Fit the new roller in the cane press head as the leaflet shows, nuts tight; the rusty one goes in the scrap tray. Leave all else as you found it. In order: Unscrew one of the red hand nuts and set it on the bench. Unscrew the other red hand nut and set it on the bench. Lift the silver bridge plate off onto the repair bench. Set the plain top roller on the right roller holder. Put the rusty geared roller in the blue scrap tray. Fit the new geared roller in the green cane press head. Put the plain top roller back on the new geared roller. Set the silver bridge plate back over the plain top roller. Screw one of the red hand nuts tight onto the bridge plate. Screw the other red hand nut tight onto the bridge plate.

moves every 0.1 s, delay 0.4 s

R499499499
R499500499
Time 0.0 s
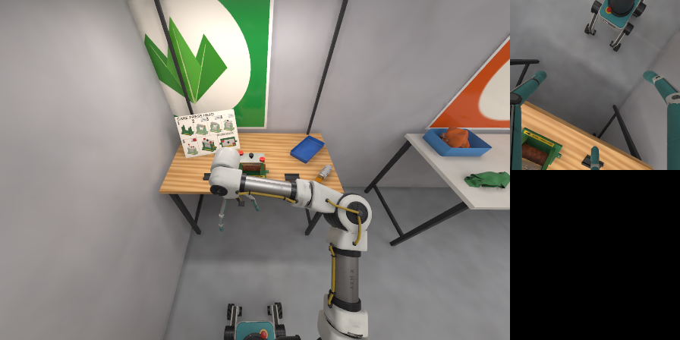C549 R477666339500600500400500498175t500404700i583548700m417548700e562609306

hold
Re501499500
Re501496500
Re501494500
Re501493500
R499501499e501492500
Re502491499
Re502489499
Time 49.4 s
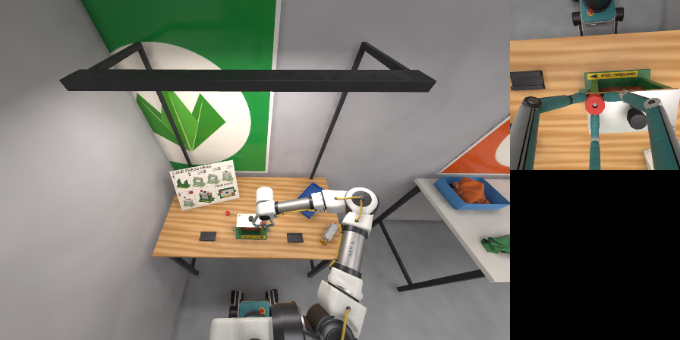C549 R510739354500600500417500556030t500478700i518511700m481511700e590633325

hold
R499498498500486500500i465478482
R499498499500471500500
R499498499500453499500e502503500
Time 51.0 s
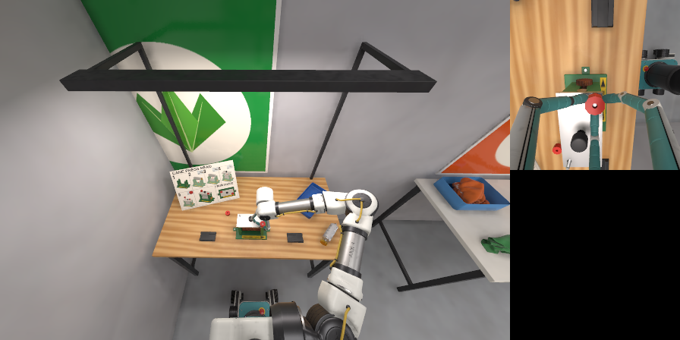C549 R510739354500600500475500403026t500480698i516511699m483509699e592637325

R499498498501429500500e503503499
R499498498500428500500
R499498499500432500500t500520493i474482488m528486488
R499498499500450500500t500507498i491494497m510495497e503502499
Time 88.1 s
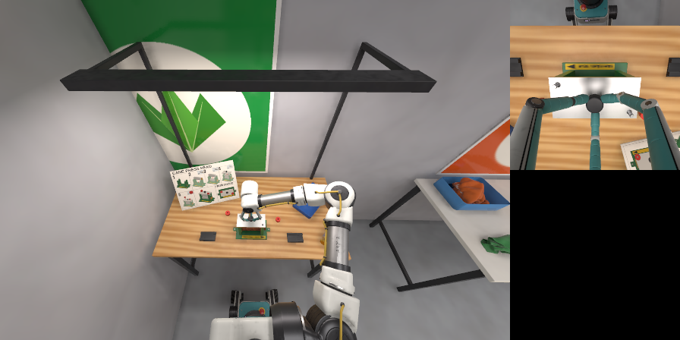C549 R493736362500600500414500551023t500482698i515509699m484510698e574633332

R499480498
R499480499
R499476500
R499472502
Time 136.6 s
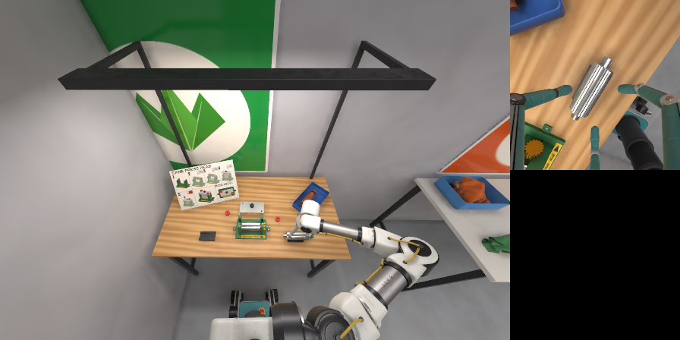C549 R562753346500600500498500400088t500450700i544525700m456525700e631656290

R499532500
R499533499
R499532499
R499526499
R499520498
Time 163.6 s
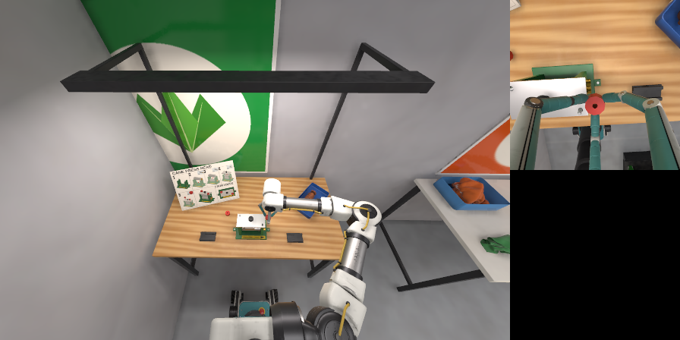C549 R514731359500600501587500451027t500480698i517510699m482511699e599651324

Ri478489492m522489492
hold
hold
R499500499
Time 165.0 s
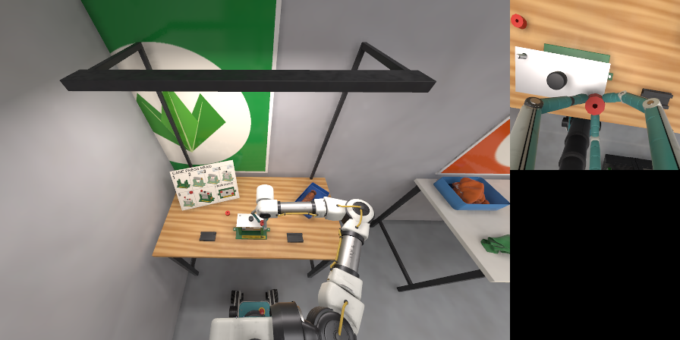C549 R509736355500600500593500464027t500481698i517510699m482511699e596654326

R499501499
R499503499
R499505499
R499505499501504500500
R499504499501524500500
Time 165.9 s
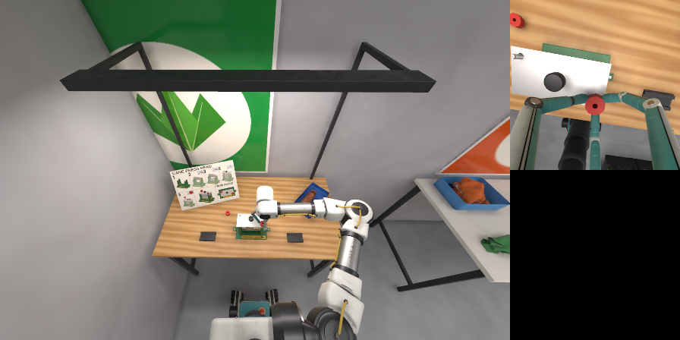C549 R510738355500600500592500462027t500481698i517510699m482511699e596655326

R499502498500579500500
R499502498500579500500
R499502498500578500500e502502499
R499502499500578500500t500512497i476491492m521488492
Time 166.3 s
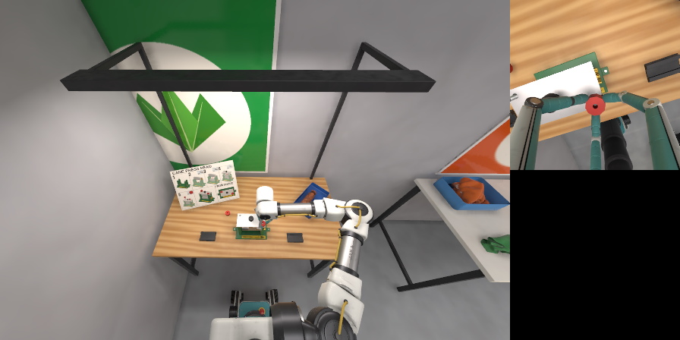C549 R509738355500600501546501411027t500481698i518510699m483512699e596656326

R498502499500578500500
R498502499500579500500e503501499
R498502499500579501500
R498502499500579501500
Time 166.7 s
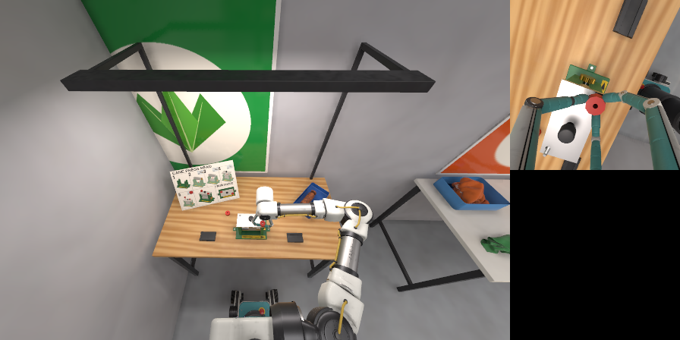C549 R510738355500600501461501408027t500481698i518510699m483512699e596656326

R499502500500579501500
R499502500500578500500e502503499
R499502500500578500500
R499502500500578500500
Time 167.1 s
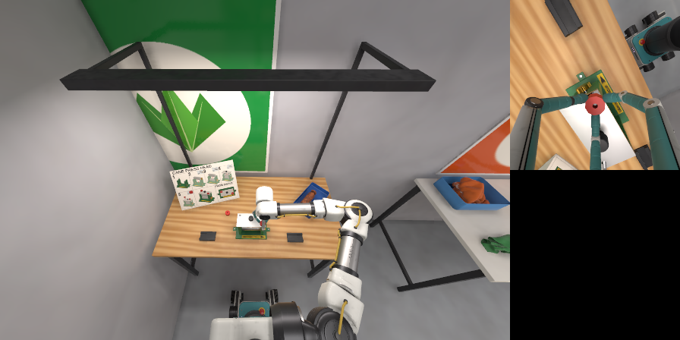C549 R509737355500600501404500471027t500480699i517511699m483511698e596655327

R499502500500579501500t500513496i476489491e503504498
R499502499500579501500
R499502499500579500500e504502498
R499502499500579500500
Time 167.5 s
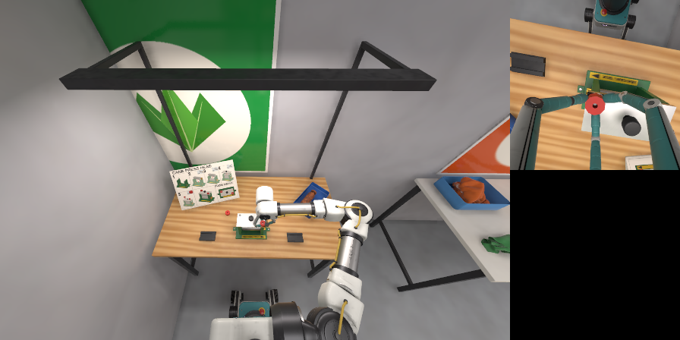C549 R510738355500600500417500555027t500480699i517511699m483511698e596657327

R499502499500579500500
R499502499500579500500i477488491e504503498
R499502499500578500500
R499502499500578500500
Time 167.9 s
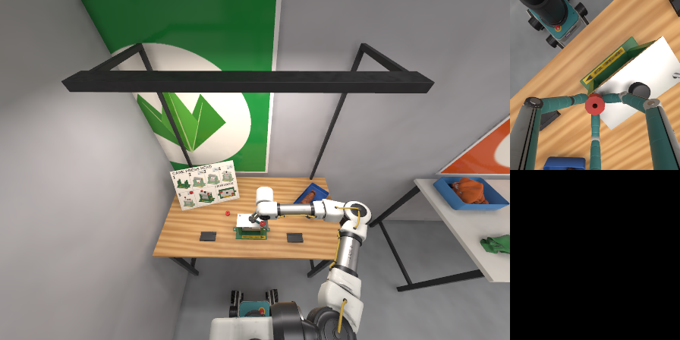C549 R509739355500600500490500599027t500480699i517511699m483511698e596658327

R499502499500575500500t500510497i483491494m516492495e501504499
R499502499500556500500t500503499i494497498m505497498
R499502499500533500500t500499500i500501500m499500500
Rt500499500i501501500m499500500
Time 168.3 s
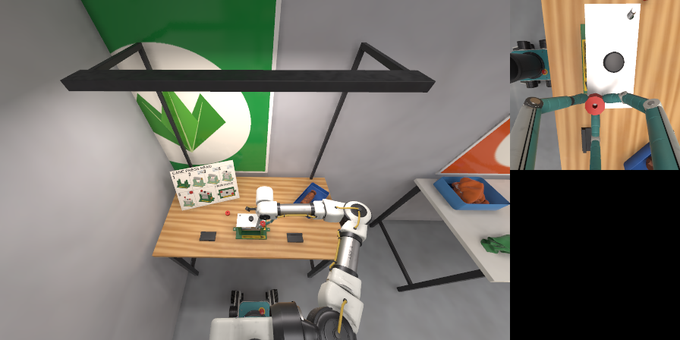C549 R509738355500600500570500572027t500480699i517511699m483511698e596659327

Rt500498500i501501500m499500500
Rt500498500i502501500m498501500
Rt500495500i505502500m495503500
Rt500495500i505502500
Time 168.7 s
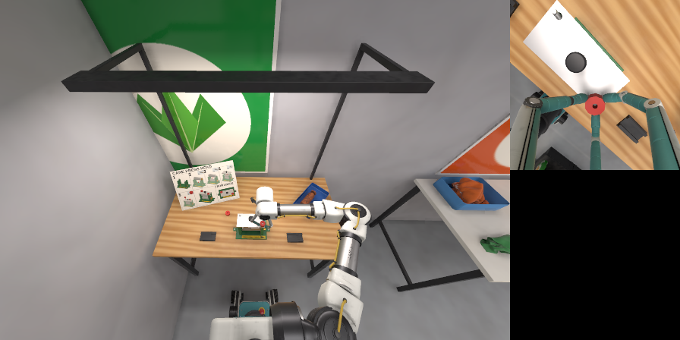C549 R509739355500600500598500521030t500479699i518512699m482512698e596660326

Rt500496501m496501501
R499498499500487500500
R499498499500465500500i501500501
R499498499500443500500e502498499
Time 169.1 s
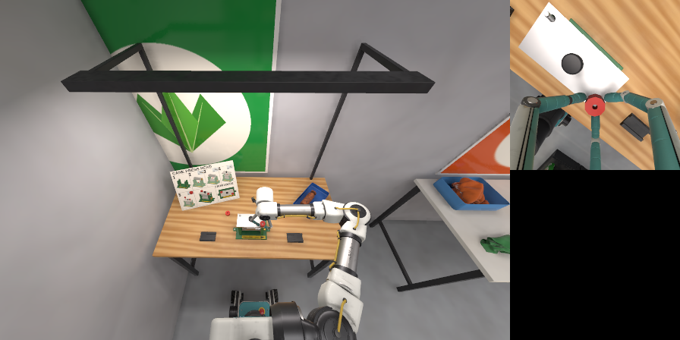C549 R509740355500600500598500519041t500473699i523514699m477514699e596660326

R499499499501430500500
R499499499501426500500
R499498499500425499500e500496500
R499498499500424499500
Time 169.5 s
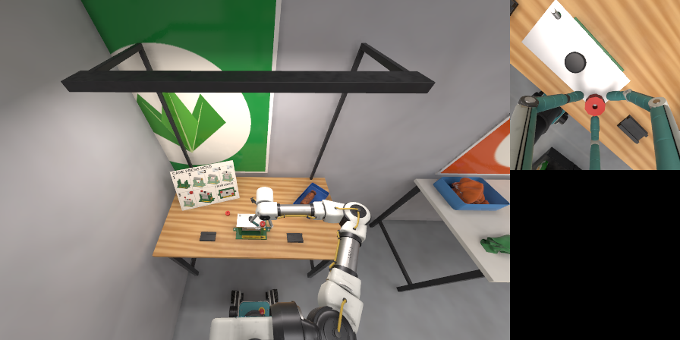C549 R509740355500600500592500538045t500472700i525515700m475514699e596660326

R499498499500424499500
R499499499500424500500e501499499
R499499499500424500500
R499499499500424500500
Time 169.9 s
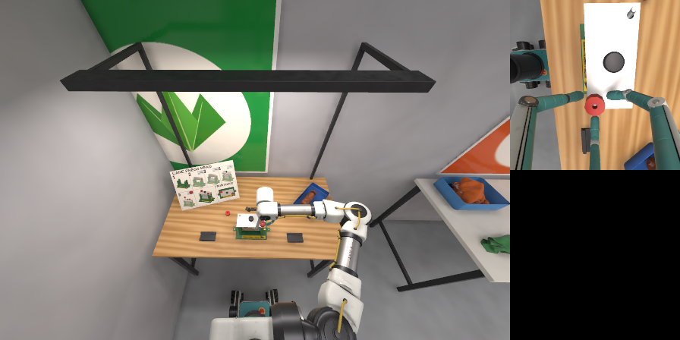C549 R509739355500600500524500597045t500472700i525515700m475514699e596658326

R499499499500424500500e502496499
R499498499500424500500
R499498499500424500500
R499498499500424499500
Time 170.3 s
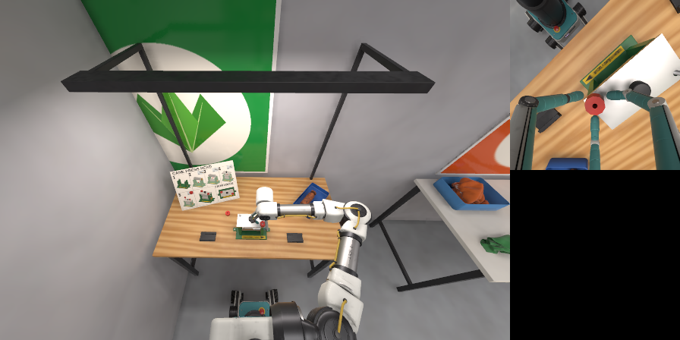C549 R510740355500600500451500587045t500472700i525515700m475514699e596659326

R499498499500424499500e502498499
R498499499500424499500
R498498499500424500500
R498499498500424500500e502497499
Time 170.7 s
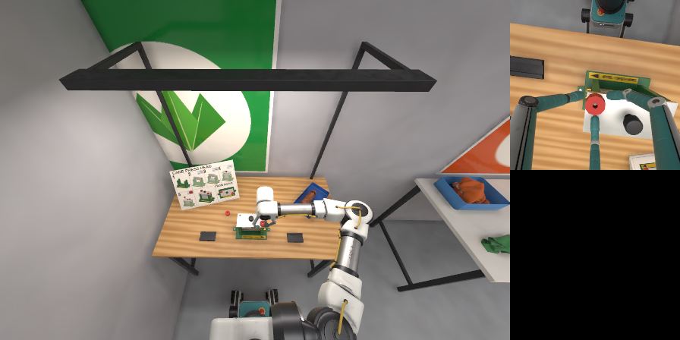C549 R510738355500600500402500520045t500472700i525515700m475514699e596656326

R499499499500424500500
R499499499500424500500
R499498499500424500500
R499498499500424500500e502498499
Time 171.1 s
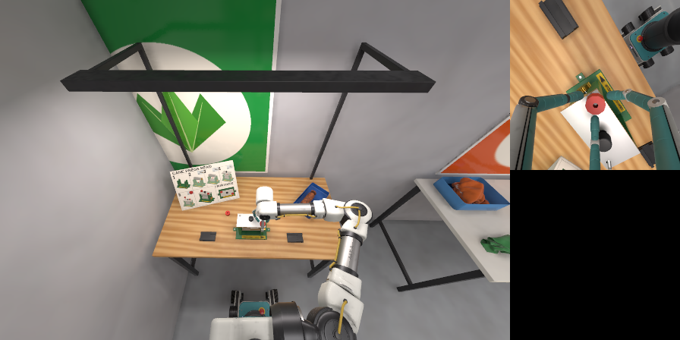C549 R510739355500600500421500439045t500472700i525515700m475514699e596657326

R499498499501424500500
R499498499501424500500
R499499498501424500500
R499499499500437499500t500506500i494496500m505497500e502498500
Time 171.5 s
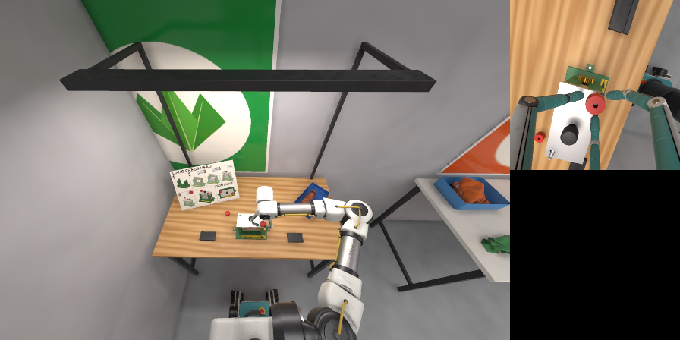C549 R509738355500600500494500400045t500472700i525515700m475514699e596656326

R499499499500458500500t500511500i490493500m510495500
Rt500502500i497498499m502499500
R499499499500492500500t500507498i491495497m509495497
Rt500513496i484490494m516491494
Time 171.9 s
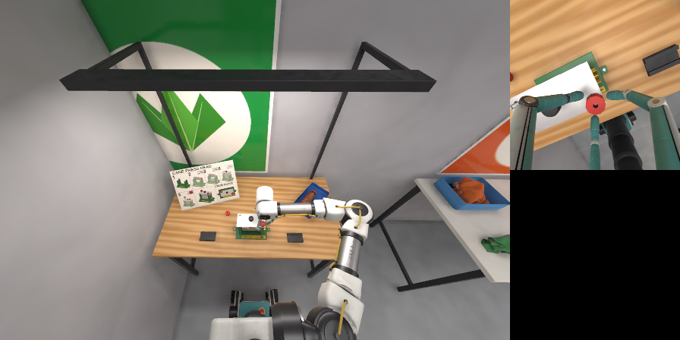C549 R509738355500600500572500430044t500472700i525515700m475514699e596655326

R499499499t500512496i485491495m515492495
hold
Rt500510497
R499499499500505500500
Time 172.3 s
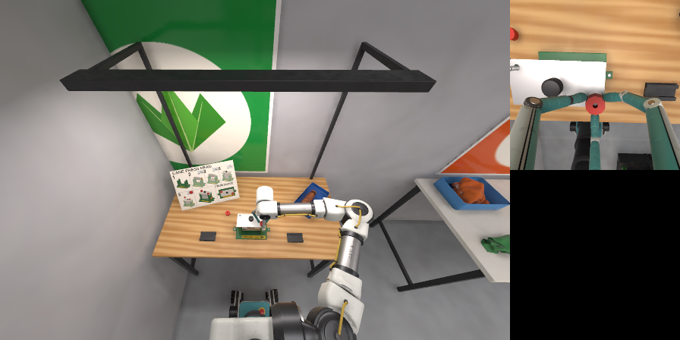C549 R509738355500600500588500452029t500479699i518511699m481510699e596655326

R499499499500524500500i486491495
R499499499500547500500
R499499499500565500500e502501499
R499499499500573500500
R499499499500575500500t500511497i484491494m514490495
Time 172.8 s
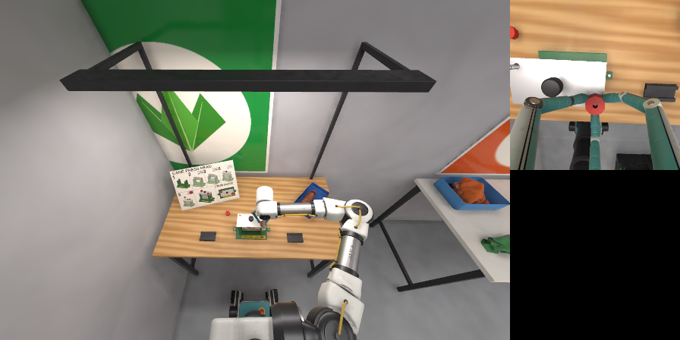C549 R509738355500600500587500450028t500480699i517511699m482511699e596655326

R499499499500576500500
R499499499500576500500i483491494m514489495e502500499
R499499499500576500500t500512497
R499499499500576500500t500513496i481490493m516489494
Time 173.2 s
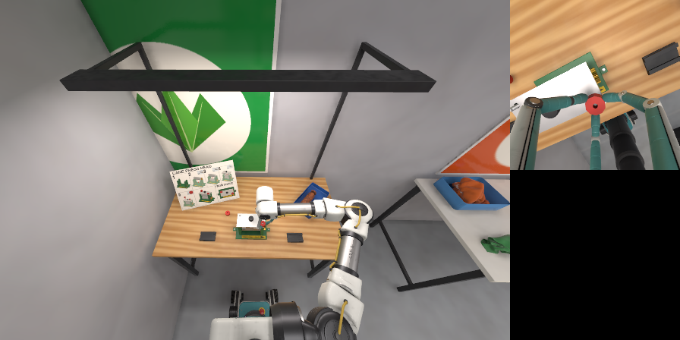C549 R509738355500600500535500406028t500480699i518510699m483511699e596656326

R499499499500576500500
R499499499500576500500e502500499
R498499499500576500500t500514496i480489493m517489494
R498499499500576500500t500515496i479488492m518488493
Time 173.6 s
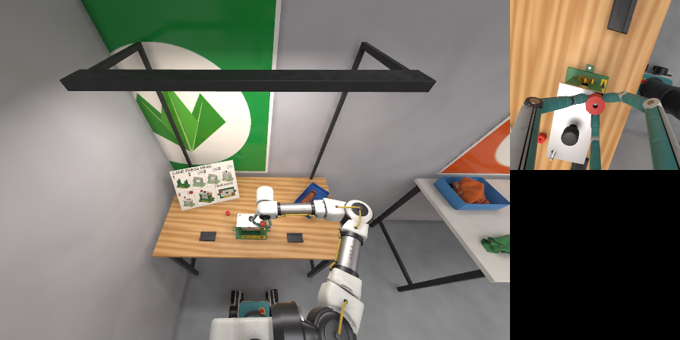C549 R510738355500600500452500412028t500480699i518510699m483510699e596656326

R498499499500577500500
R499499499500577500500t500515495
R499499499500576500500e502500499
R499499499500576500500
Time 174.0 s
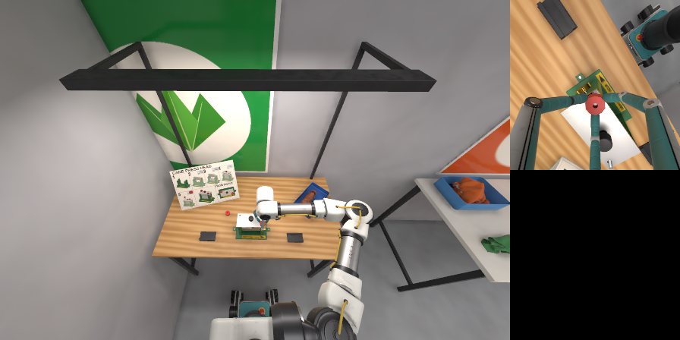C549 R510738355500600500402500479027t500480699i518510699m483510699e596656326

R499499499500576500500
R498499499500576500500
R499499499500576500500
R499499499500576500500e501501499
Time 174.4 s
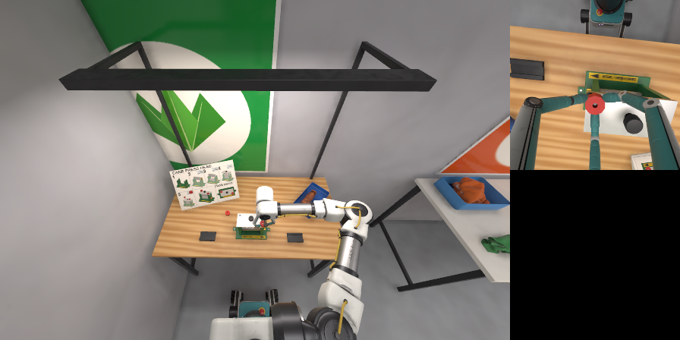C549 R510737354500600500420500561027t500480699i518510699m483510699e596656326

R499499500500576500500t500510498i485492495m512492496
R499499500500576500500t500511497i484491494m513492495
R499499499501576500500t500510497i485492495m512493496e501503499
R499499499501576500500t500511497i486492495
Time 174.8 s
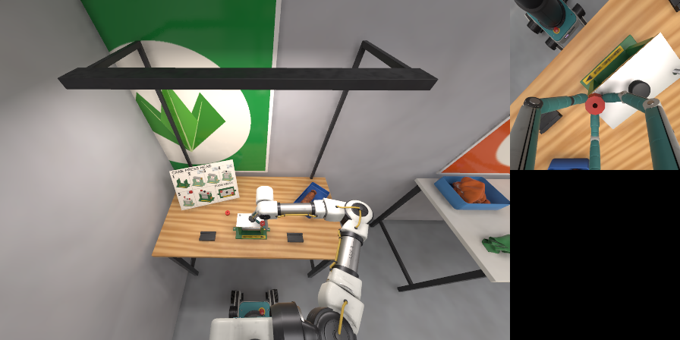C549 R509737354500600500494500600027t500480698i517510699m483510699e596657326

R499499499501573500500t500508498i489494496m510495497e501501499
R499499499500554500500t500503499i496498499m503498499
R499499499500531500500t500499500i500501500m499500500
R499499499500513500500t500499500i501501500m499500500
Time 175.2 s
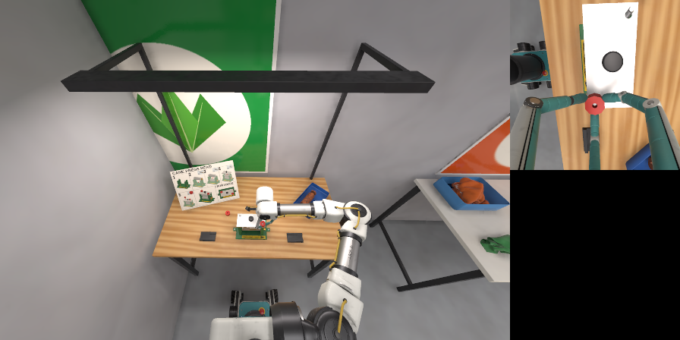C549 R509739355500600500571500570028t500479699i517510699m482510699e596659326

Rt500498500i501501500m499500500
Rt500498500i502501500m498500500
Rt500495500i505503500m495502500
Ri505503500m495503500
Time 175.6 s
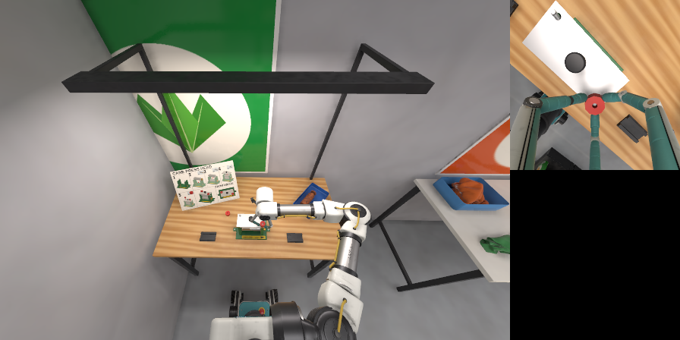C549 R510740355500600500598500520031t500478699i518511699m481511699e596660326

Rt500497500i504502500
R499499499500487500500
R499499499500464500500
R499499499500443500500
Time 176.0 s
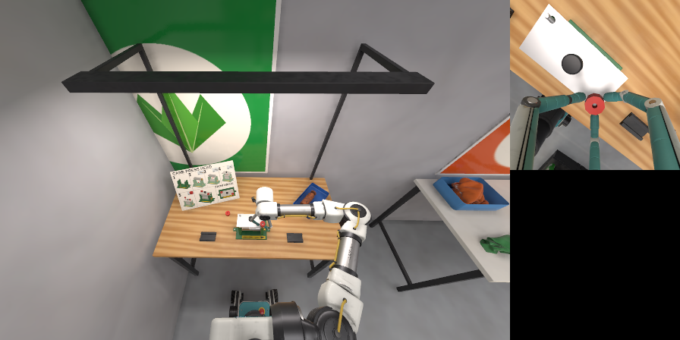C549 R510740355500600500598500518039t500473699i522513699m477512699e596660326

R499499499500430499500e500497500
R499499499500426499500
R499499499500424500500
R499499499500424500500e501498499
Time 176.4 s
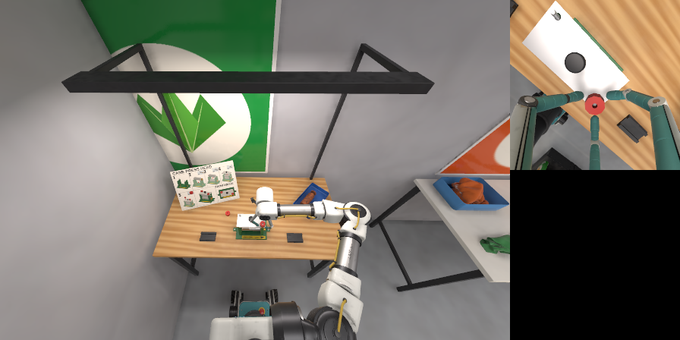C549 R510740355500600500592500538044t500472699i525514699m475514699e596660326

R499499499500424500500
R499499499500424500500
R498499499500424500500e502496499
R499499499500424500500
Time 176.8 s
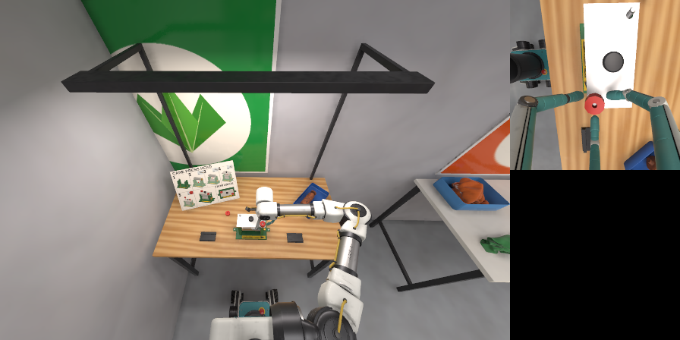C549 R510739355500600500534500594044t500472699i525514699m475514699e596659326

R499498499500424499500
R499498499500424499500
R499499499500424499500e500498500
R499499499500424500500
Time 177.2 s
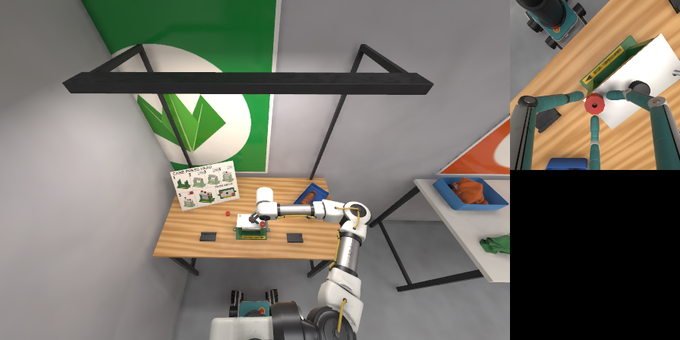C549 R510740355500600500451500587044t500472699i525514699m475514699e596658326

R499499498500424500500
R499499498500424500500e501499499
R499499498500424500500
R498499499500424500500
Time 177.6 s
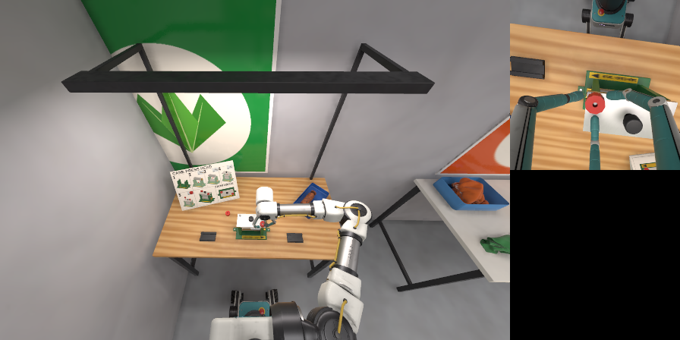C549 R510739355500600500400500510044t500472699i525514699m475514699e596657326

R499500499500424500500e502497499
R499499499500424500500
R499499499501424500500
R499498499501424500500
